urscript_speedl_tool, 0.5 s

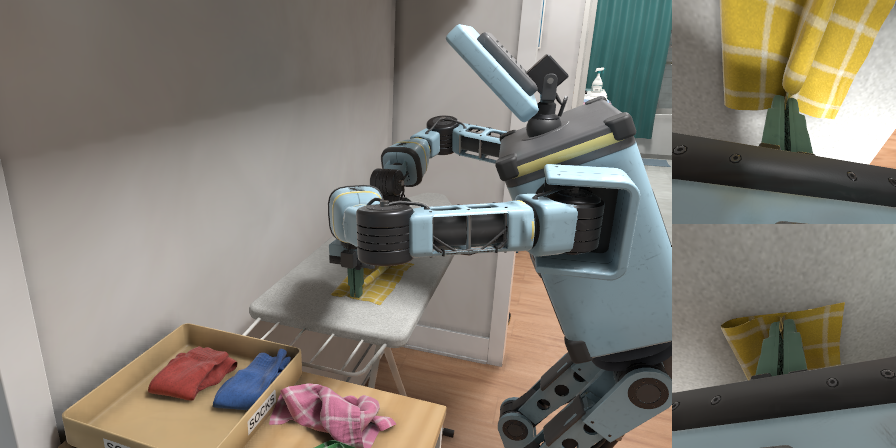R 144 568 1374, 6 100 -3, 90 -7 -43, 2. L 44 568 1161, 4 100 -1, 90 -4 -43, 2. Base. Camera 1466, 0 33 95, 100 1 0

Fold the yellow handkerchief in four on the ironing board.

speedl(in_tool([-0.001, 0.001, -0.044, -0.47, 0.00, 0.00]), a=5) # right
rq_move(247) # right
speedl(in_tool([0.000, 0.001, -0.042, -0.46, -0.01, 0.01]), a=5) # left
rq_move(246) # left
set_base([0.000, 0.000, 0.000])
